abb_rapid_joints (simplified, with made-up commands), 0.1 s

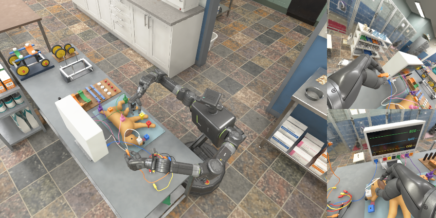R joints 126 80 -78 113 -85 68 -108, 504 -299 252, 22 63 -74, 94 -34 -1, 14, tips 15 26 124, 15 67 125, 6 43 74, -10 41 67, -21 39 60. L joints 116 18 -77 50 118 -44 52, 723 -21 329, -5 -94 -34, -100 3 5, 1, tips 15 -35 124, 16 -56 126, 7 -45 63, -10 -43 56, -22 -41 51. Torso joints 151. Base. Camera 972 562 1446, -41 -50 -76, -80 59 5
T_ROB_R: MoveAbsJ [125.6,79.7,-78.1,112.5,-85.2,68.3,-108.2], v10, fine, tool0;
T_ROB_R: g_MoveTo 13.9;
T_ROB_R: Set_thumb [14.9,26.3,123.9];
T_ROB_R: Set_index [15.2,67.5,125.4];
T_ROB_R: Set_middle [6.4,43.0,74.0];
T_ROB_R: Set_ring [-9.7,40.6,66.5];
T_ROB_R: Set_little [-21.0,38.8,59.8];
T_ROB_L: MoveAbsJ [115.9,18.4,-76.6,50.1,117.9,-44.4,51.8], v10, fine, tool0;
T_ROB_L: g_MoveTo 0.9;
T_ROB_L: Set_thumb [14.9,-34.6,123.9];
T_ROB_L: Set_index [16.0,-56.3,125.5];
T_ROB_L: Set_middle [6.9,-44.7,63.1];
T_ROB_L: Set_ring [-10.0,-43.3,55.6];
T_ROB_L: Set_little [-21.8,-41.4,50.9];
Set_torso [151.4];
Set_base [0.0,0.0,0.0];

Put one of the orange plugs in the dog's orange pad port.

T_ROB_R: MoveAbsJ [125.6,79.9,-78.1,112.6,-85.1,68.3,-108.2], v300, fine, tool0;
T_ROB_R: g_MoveTo 13.7;
T_ROB_R: Set_thumb [14.5,26.3,124.0];
T_ROB_R: Set_index [15.9,66.7,124.7];
T_ROB_R: Set_middle [6.3,43.2,73.9];
T_ROB_R: Set_ring [-9.8,40.7,65.9];
T_ROB_R: Set_little [-20.7,38.7,59.8];
T_ROB_L: MoveAbsJ [116.0,18.4,-76.7,50.3,117.8,-44.3,52.0], v300, fine, tool0;
T_ROB_L: g_MoveTo 0.0;
T_ROB_L: Set_thumb [18.0,-59.1,113.4];
T_ROB_L: Set_index [20.5,-32.2,113.7];
T_ROB_L: Set_middle [6.9,-44.8,63.0];
T_ROB_L: Set_ring [-10.2,-43.6,55.4];
T_ROB_L: Set_little [-21.0,-40.6,51.6];
Set_base [0.0,-1.9,4.6];
